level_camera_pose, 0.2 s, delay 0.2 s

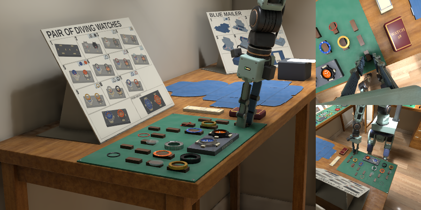R 236 376 1418, -15 98 12, 62 0 79, 31. Base. Camera 399, 0 23 97, 100 2 0
R559594605485598512562500579031 B500500500

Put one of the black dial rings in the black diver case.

R557587601490599508558499581027
